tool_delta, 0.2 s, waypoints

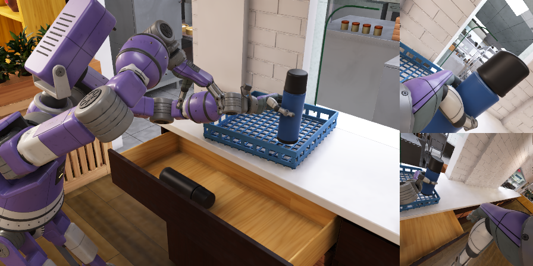R -8 454 994, 0 100 0, 98 0 -17, 96, tips 15 -12 123, 21 106 124, 4 106 125, -13 107 122. L 319 581 1236, 87 23 -43, -44 1 -90, 64, tips 14 -7 124, 21 -85 125, 4 -87 125, -13 -88 122. Camera 991, -1 48 88, 100 2 0

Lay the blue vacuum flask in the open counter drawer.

R500499500 L528521487497482501486t503467495i500518498m500509499r500505500
